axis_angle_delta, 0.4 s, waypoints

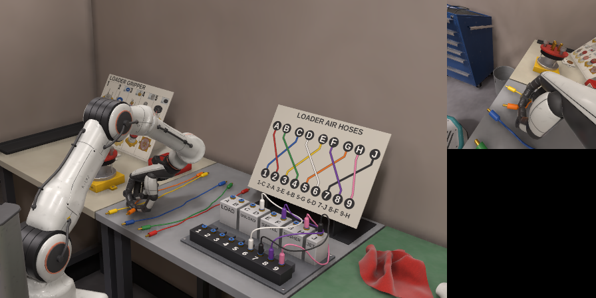R 622 -8 10, -32 18 -93, 49 87 0, 0, tips 22 57 154, 28 72 157, 9 64 89, -14 62 79, -31 59 72. Base. Camera -938 -658 890, 91 21 -36, 23 -97 2

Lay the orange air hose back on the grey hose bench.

position: 0.0 0.2 -0.8; thumb: 0.3 1.2 -0.6; index: 0.1 -1.2 -0.8; middle: 0.0 0.0 0.0; ring: 0.0 0.0 0.0; little: 0.1 0.0 0.0
base: 0.0 0.0 0.1
